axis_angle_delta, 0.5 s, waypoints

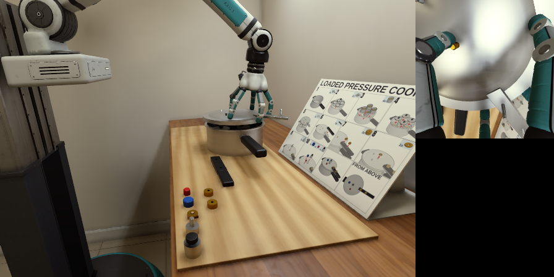R 674 3 150, -10 11 -99, 70 -70 -15, 127, tips 0 -73 147, 90 -29 145, 42 58 146, -41 57 146, -89 -29 145. Base. Camera 375 -828 328, 16 94 -30, 98 -18 -4

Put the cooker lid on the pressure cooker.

position: 0.1 -0.3 -2.8; rotation: 0.73 0.68 0.03 0.4; gripper: 11.2; thumb: 0.0 2.0 0.0; index: 0.0 0.0 0.0; middle: -1.2 -1.7 0.0; ring: 1.2 -1.6 0.0; little: 0.0 0.0 0.0
